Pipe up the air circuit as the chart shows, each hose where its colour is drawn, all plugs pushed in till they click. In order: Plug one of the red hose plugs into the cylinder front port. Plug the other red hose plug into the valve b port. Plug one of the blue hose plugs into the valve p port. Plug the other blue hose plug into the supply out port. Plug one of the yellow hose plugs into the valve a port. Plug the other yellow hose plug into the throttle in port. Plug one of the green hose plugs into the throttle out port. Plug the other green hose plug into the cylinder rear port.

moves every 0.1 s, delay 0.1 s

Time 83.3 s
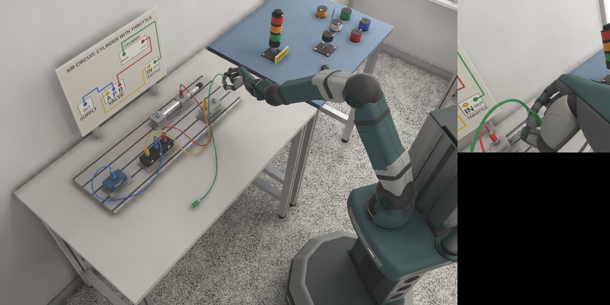C552 R493773543408538510508494599002t518534606i518557608m507545563e592704459

R480524498495500510500
R490527500498500506500
R497525500t501506498i502492495
R500516500t500503499i501494497
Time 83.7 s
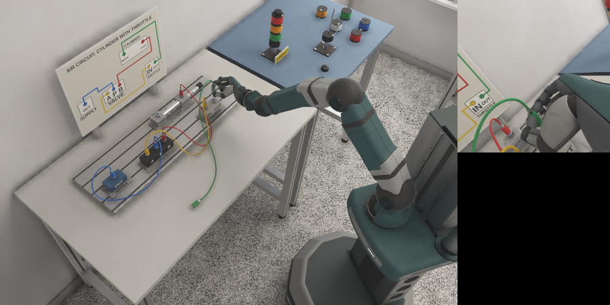C552 R485784543404526508508501600002t518534606i519557608m507545563e582714465

R501506500
Ri501494496
R500500500t500504498
hold
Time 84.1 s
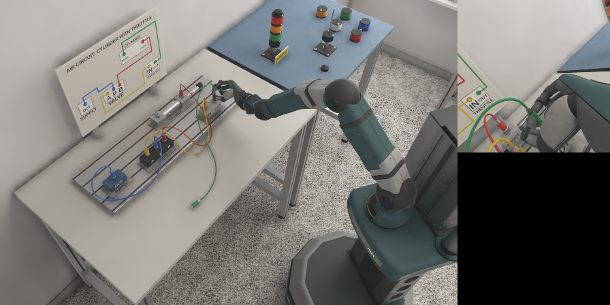C552 R485785543404526508509501600003t518533607i519557608m507545563e581714466

R500503500
R500507500501500499500
R500508500
R500507500
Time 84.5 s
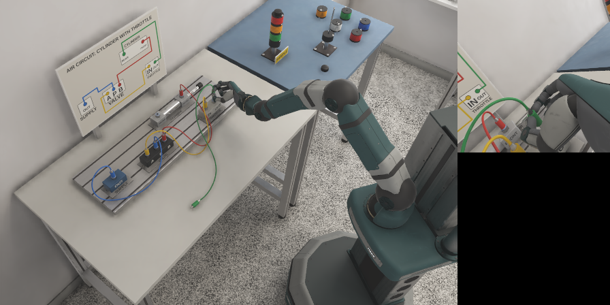C552 R485788543404527508508500600003t518533607i519557608m507545563e581716466

R500506500
R500505500
R500505500
R500505500502500500500
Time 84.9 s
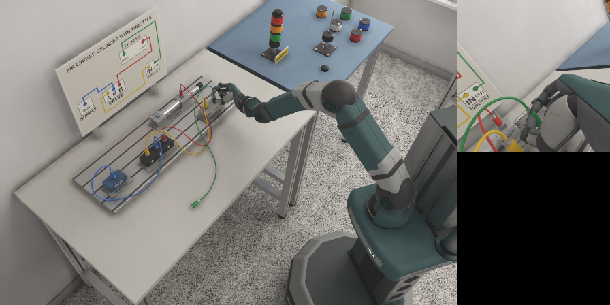C552 R485790543404527508508500600003t518533607i519557608m507545563e580717467

R500505500t500505498
R500505500502500499500t500506497i501492496
R500505499t499508496i501491495
Rt499509496i501490495
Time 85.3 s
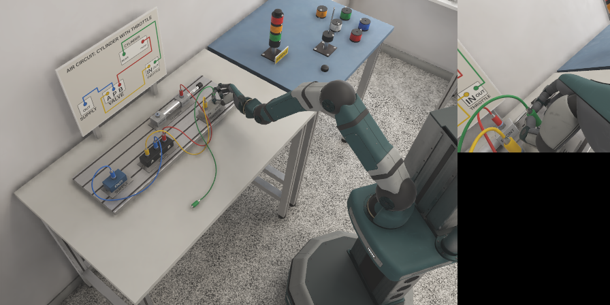C552 R485790543404527508508497600003t519533606i519557608m507545563e579718468

R499504500500500500500t499510496i502489494
Rt499510495i502488493
hold
Rt499511495i500489493
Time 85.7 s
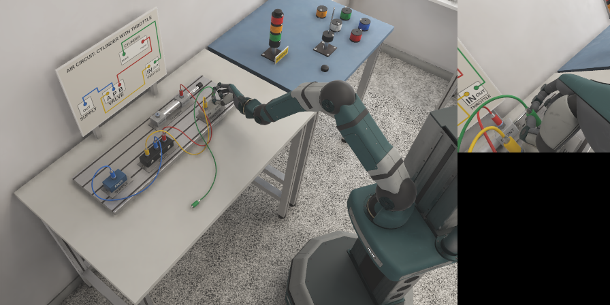C552 R485791542404527508508497600002t519533606i524555608m507545563e579718468

R500502501i495491494
hold
hold
R499506500502500499500t500513493i501487491
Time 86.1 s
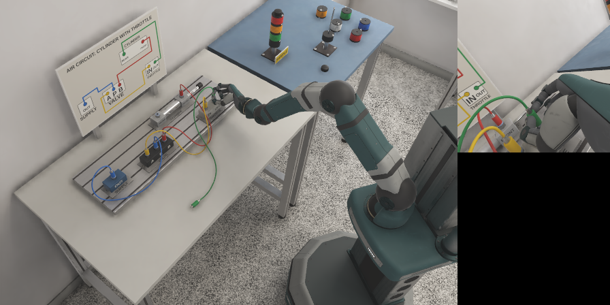C552 R485791543404527508508497600002t518534607i519557608m507545563e579718468

R500508499503499499500t502520488i504481486m500500501
R501510499504499499500t502521487i504480485
R501512499505499499500t502522486i504479484
R500514499504499499500t501522487
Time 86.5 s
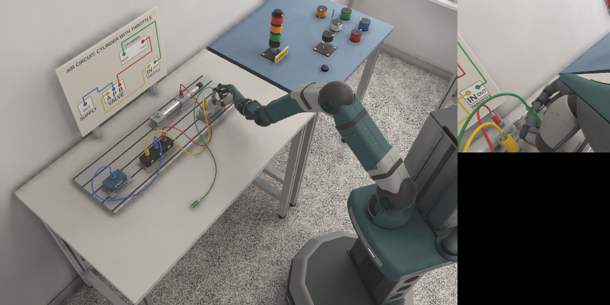C552 R485791543404526509507491599002t520534606i519557608m507545563e578719468

R500515498503499499500t500522486i504479485m500500499
R501514498502500499500
hold
hold
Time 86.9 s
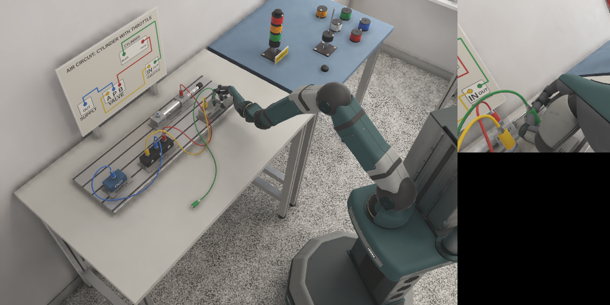C552 R485793543404526510506485599001t522535606i519557608m507545563e577721470

R500504499t499517490i503483489
R500500500500500500500t500506497i501493497
R500499500t500499500i500501500
Rt500497500i500503500
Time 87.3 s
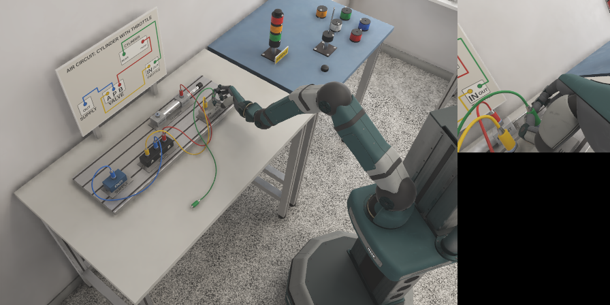C552 R485793543404526510506485599003t522534606i519558608m507545562e578721469

Rt500495500i499505500
R501499500t498492500i499509499m500499505
R509496499500501500500t497494500m500498507
R518493497500502500500t497496500i499506499m500499508
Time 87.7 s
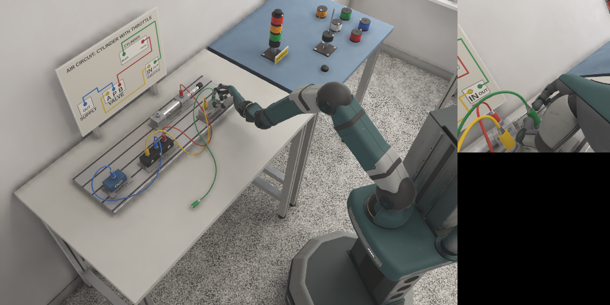C552 R487792542404526511507485599014t520527606i518566608m507544567e579719469

R523489496500502499500t497499500i499502500m500500506
R523482495500502498500m500500505
R519469492500501496500
R515458488500500493500
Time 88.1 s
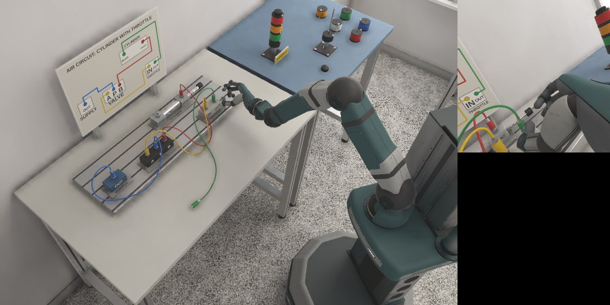C552 R496784540405529513509485598015t517526606i517568607m507543574e586710464

R511455477500497489500
R506459466500494485500
R497477455500491484500
R489497447500489484500
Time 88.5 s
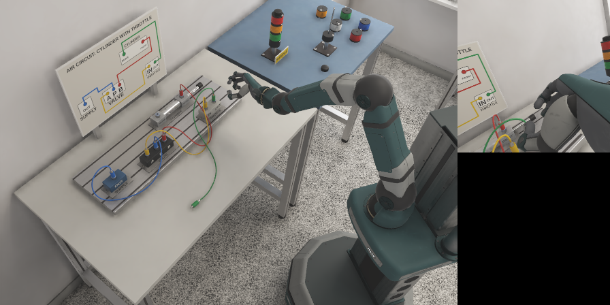C552 R500769529411545508501483599015t517526606i517568607m507543574e596698452

R484509444500487485500
R483512443501486486500
R482513443502485486500
R482514442502485485500
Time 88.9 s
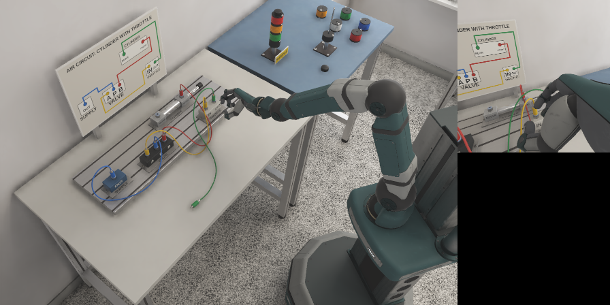C552 R495773505423563493478484596015t517526606i517568607m507543574e601694442

R482514442502484486500
R482514442502483486500
R481514441502483486500
R481514441503482487500
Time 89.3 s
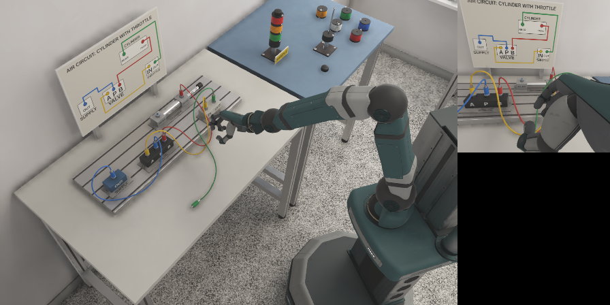C552 R488780477444580478450489586015t517526606i517568607m507543574e599693436

R482514441503482487500
R482515442503482487500
R483518447504483489500
R486523454503485491500
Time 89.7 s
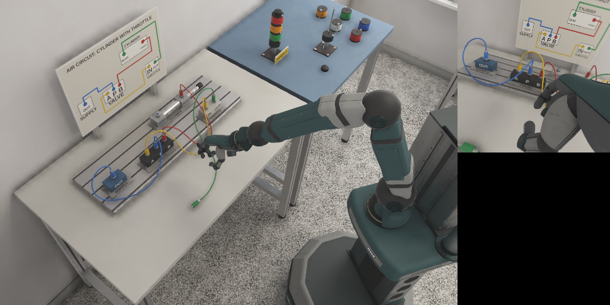C552 R483786456465589471430495572015t517526606i517568607m507543574e596694433

R489531464502489494500
R492536475501493496500
R496534486501496498500
R498527493500498499500
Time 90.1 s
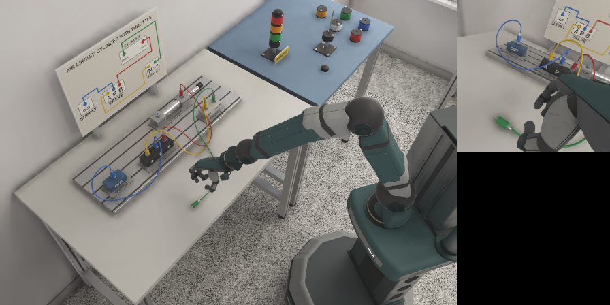C552 R479800443477593470420500561015t517526606i517568607m507543574e586698431

R500515497
R500505499
hold
hold
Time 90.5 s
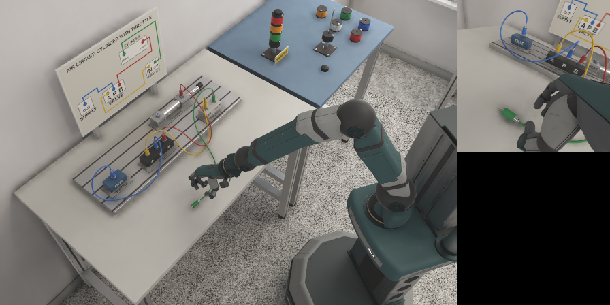C552 R479805442478593470420500560015t517526606i517568607m507543574e582701431

R495503494500499500500
R491506488500497500500
R490509486500497500500
R491511487500497500500t501505500i501495500
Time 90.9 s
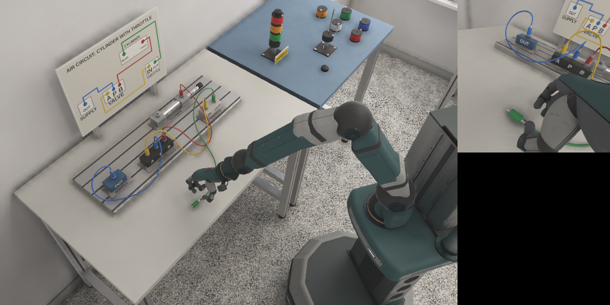C552 R477807439479593470418500558015t517526606i517568607m507543574e580702431

R494512491
R496513495i500495500
R498508498t500502500i500495500
R500503499i501495500
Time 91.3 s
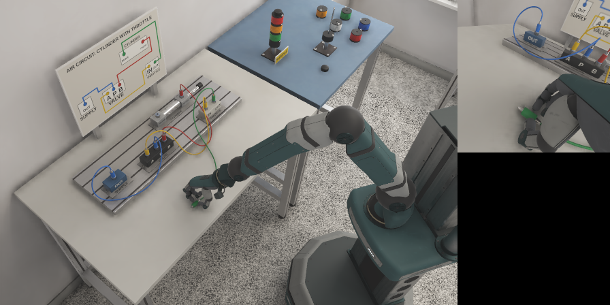C552 R474813436480593469417500556008t518530606i518563608m507543574e576705430

Rt500502500i501495500
Rt500503500i501495500
Rt500504500i500495500
Rt500503498i500497498
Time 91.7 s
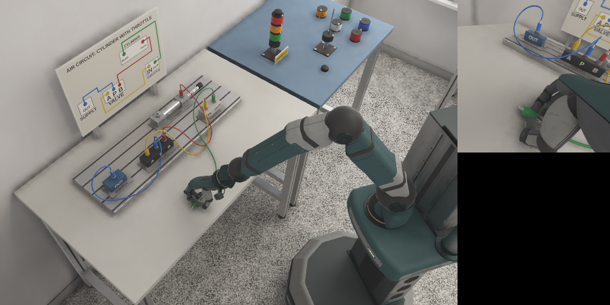C552 R474813435479593469417500556003t518532607i519558608m507543574e575705430

Rt501511494i502489493m500500497
Rt502519488i504483487
Rt503520488i505481486m500500497
Rt503521488i505479486m500500497
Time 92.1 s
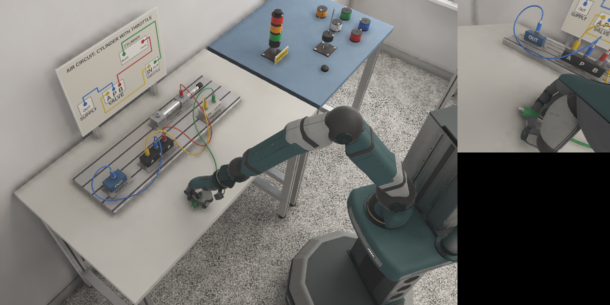C552 R474813436479593469417500556001t518534605i519557607m507544572e575705430

R500494500502498501500m500500497
R499483500504496501500i505479485m500500497
R497473505507494502500t503521487m500500497
R494466512511491503500
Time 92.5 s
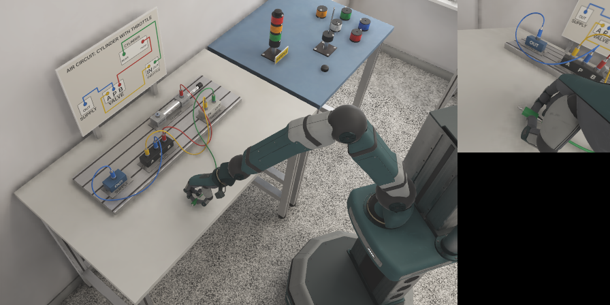C552 R474806437479594473414495551000t518535606i518556608m507544567e578703430

R490466522515489503500m500500497
R484469533518488504500
R481471540520488504500
R480472543522488504500m500501498
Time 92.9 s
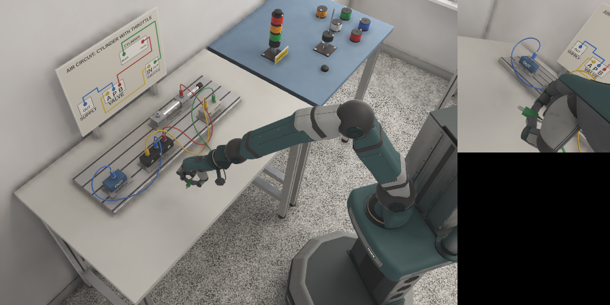C552 R467792450477597495407480532000t518535606i518556608m507544565e581701433

R481473543522489503500
R481474543522490503500
R480475544524490502500
R480476545525490502500
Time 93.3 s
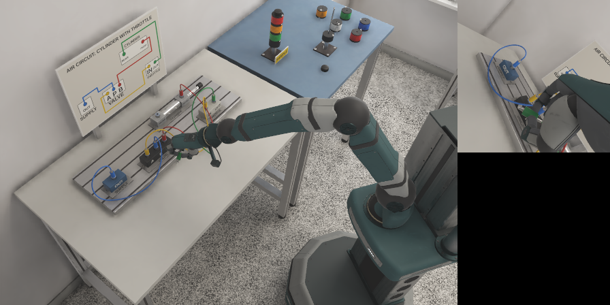C552 R459782467472594520405470511001t518535606i518556608m507545563e579703436

R481480544525490501500
R481484543525491500500
R481488544525492500500
R480493544526492500500
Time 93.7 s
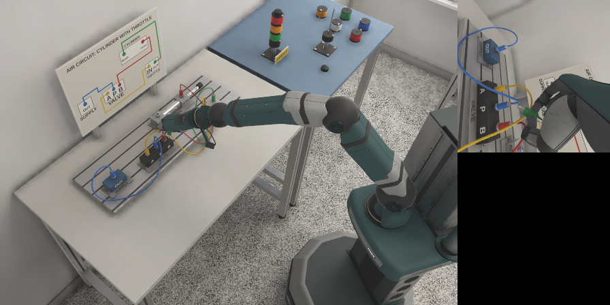C552 R450773488467581548406470485001t518535606i518556608m507545563e575708441

R481499543526493500500
R481505542526493499500
R481510543526494498500
R481514542526495498500
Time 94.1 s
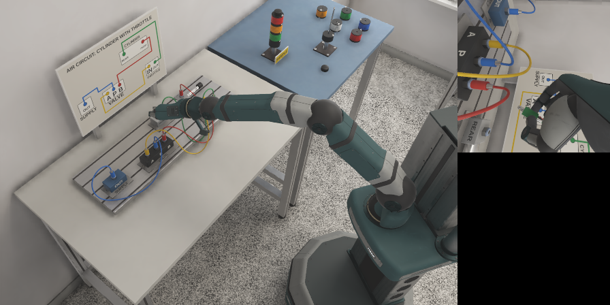C552 R440773510461555574408484463001t518535606i518556608m507545563e565721450

R484517537523496498500
R487519529519497498500
R491521519513498499500
R495523511508499500500
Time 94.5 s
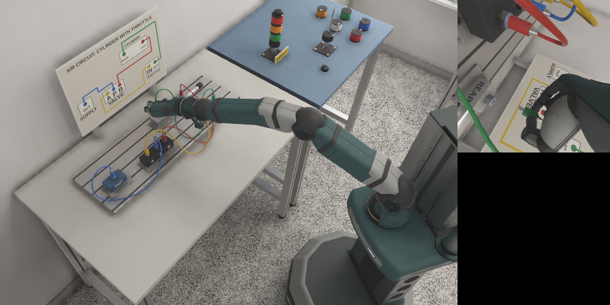C552 R435779522459535584410498457001t518535606i518556608m507545563e559732455

R498517505
hold
R500501500
hold
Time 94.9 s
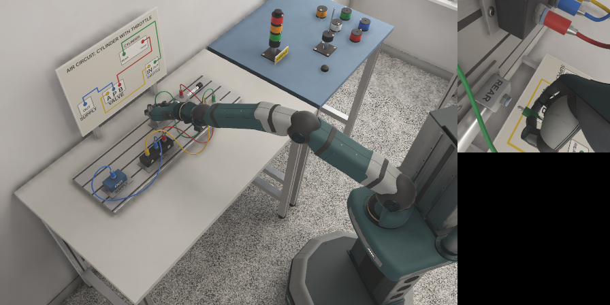C552 R434784525458531586410500456001t518535606i518556608m507545563e557738457

hold
R500502499501500500500
R500504499502499500500
R500505500503499499500
R500505501
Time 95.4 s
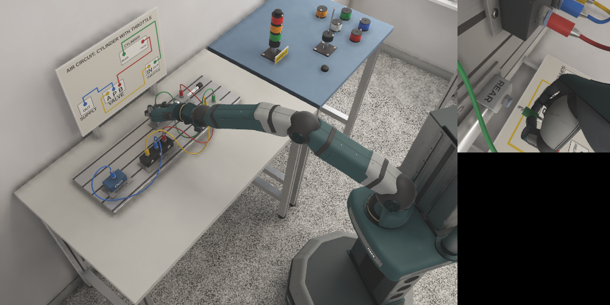C552 R434786525458529586410501456001t518535606i518556608m507545563e557739457

R500505500502500500500
R500505500501500500500
R500506500
R501505500
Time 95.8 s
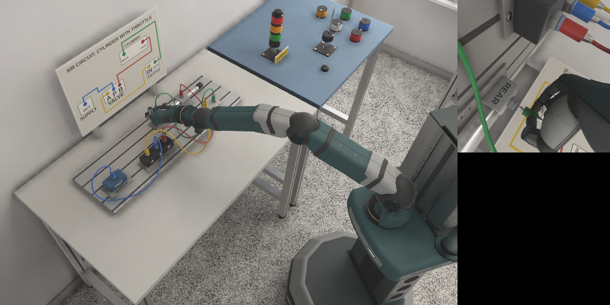C552 R434788525458527586411502455001t518535606i518556608m507545563e556740457

R501505500
R500505500499500501500
R500506500499501502500
R500508500498501503500
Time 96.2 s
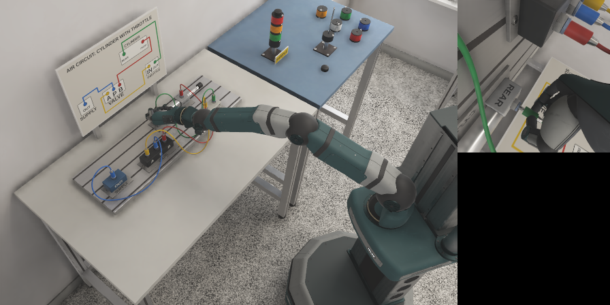C552 R434789525457527586410501456001t517535606i518556608m507545563e556741457

R500508500
hold
R500506500500500500500
Rt504521488i505479483
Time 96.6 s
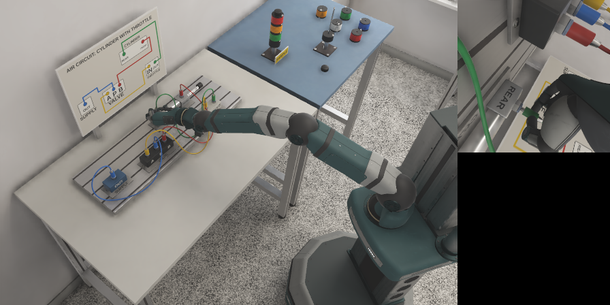C552 R434790525457527586410498456001t517535606i518556608m507545563e556741458

hold
hold
hold
R500508500499500501500
R500510500498501503500
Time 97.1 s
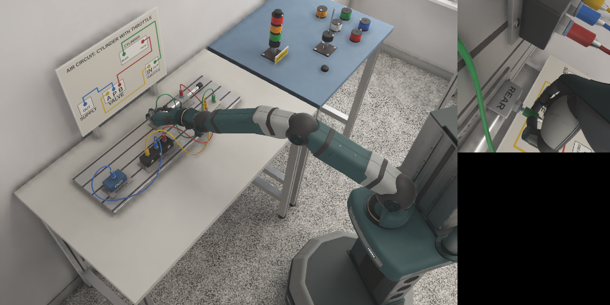C552 R434790525457527586410497456001t517535606i519556608m507545563e556741458

R500513500498501504500
R500514501498501504500
R500516501498501502500
R500517501498501501500t505521487i505479485
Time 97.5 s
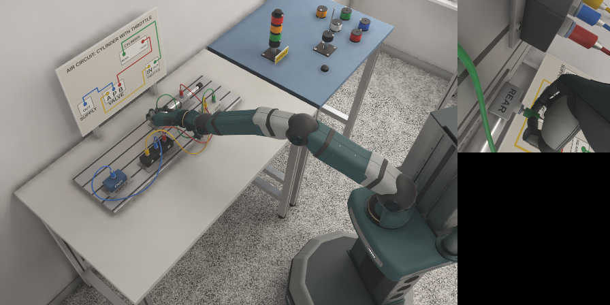C552 R434791525456526586410490457001t515535606i519557608m507545563e556742458

hold
R500513500499500500500
hold
hold
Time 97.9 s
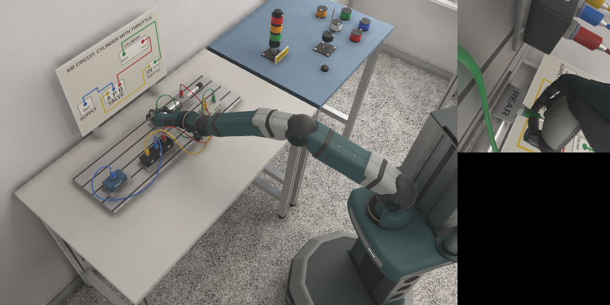C552 R434792525456527586410487458001t514535606i518557609m507545563e555743458

R500506500500500499500t505516491i504483489
R500501499500500500500t501506497i501494497
R500500499t500499500i500501500
R500500500t500497500i500503500
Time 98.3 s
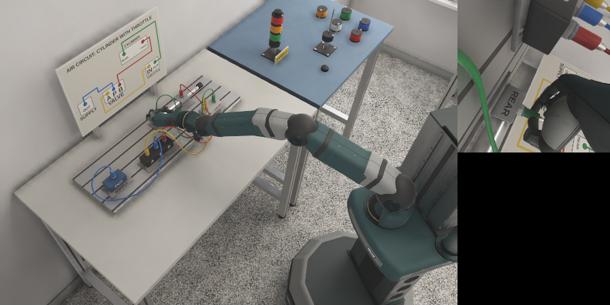C552 R434792525456527586410487458001t514535606i518557609m507545563e556742458

Rt500495500i500504500
R500499499t501491501i499509499m500499505
R504495493t502494501m500500506
R507490486500499500500i499506499m500500506
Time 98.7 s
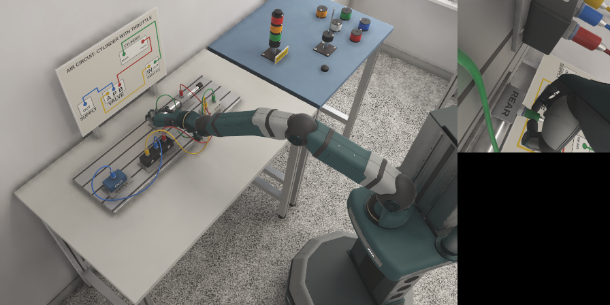C552 R434791524456527586410487458012t515528606i518565608m507544566e556740457

R509485483500499500500t500489502i498514501m499500506
R510481485500499500500t498486505i498514505m499499505
R510471489499499500500t499488504
R510461491498500499500m500500502
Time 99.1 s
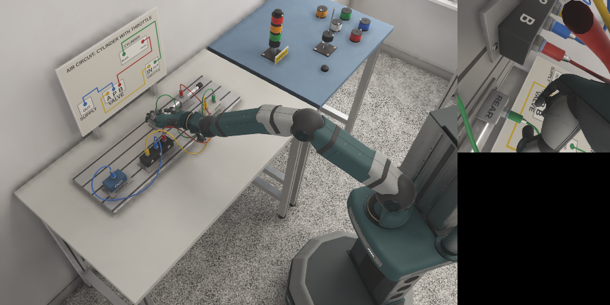C552 R438785518454526585411487456028t515518609i516577610m506544572e559732454

R516455491492501497500
R523455489485502496500
R528462488480504494500
R530471487477506493500
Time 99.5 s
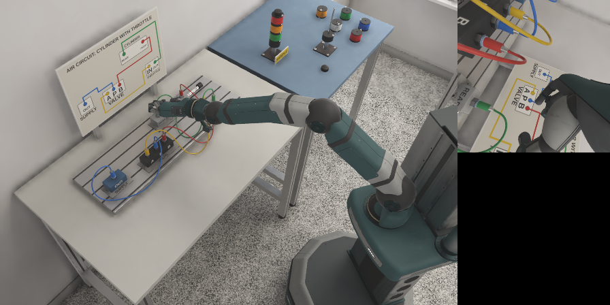C552 R445768513456538582410484459036t515512611i515581613m506544574e568717450

R530479487475508493500
R530484487475509492500
R529487488476510491500
R528488488477511492500
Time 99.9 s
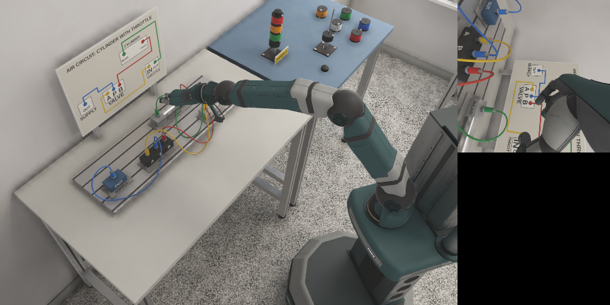C552 R458758507469568567405482475036t515512611i515581613m506544574e580705445

R527489488478512492500
R526489489480512492500
R521492492484510493500
R515494494488508495500
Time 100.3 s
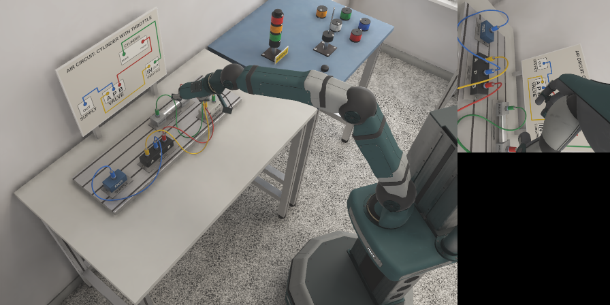C552 R472754500490590543401490498036t515512611i515581613m506544574e586700443

R508497497493505497500
hold
hold
hold
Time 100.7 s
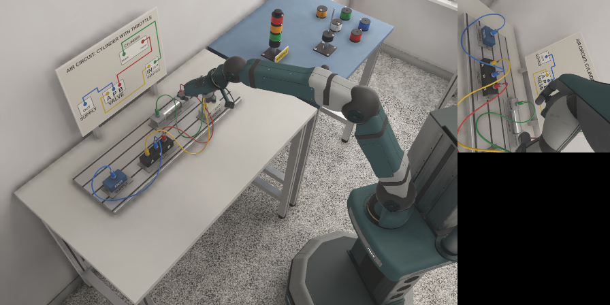C552 R476753498495593535400493505036t515512611i515581613m506544574e587700443

hold
hold
hold
hold
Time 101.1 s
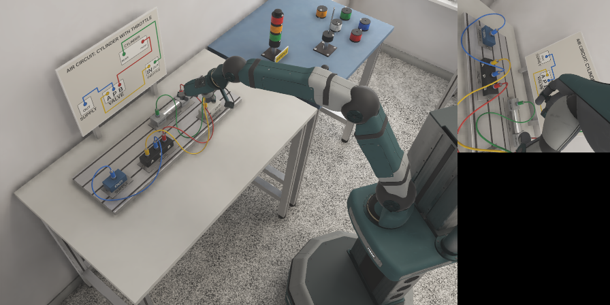C552 R476753498496593535400493505036t515512611i515581613m506544574e586700443

hold
hold
hold
hold
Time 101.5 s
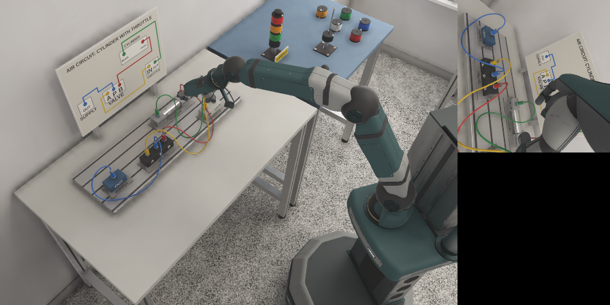C552 R476753498496593535400493505036t515512611i515581613m506544574e586700443

done
